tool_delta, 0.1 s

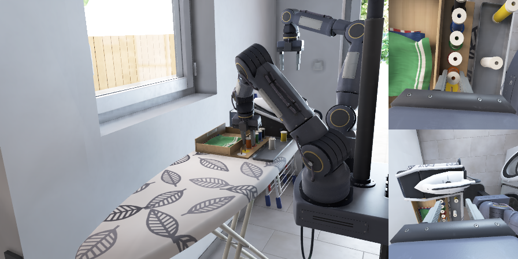R 435 153 1575, 0 100 0, 87 0 -49, 60. L 213 440 1378, 13 97 23, 87 0 -50, 27. Base. Camera 1399, -1 26 96, 100 5 0

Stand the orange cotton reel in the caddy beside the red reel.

R500500500 L500500500500499500514 B500500500
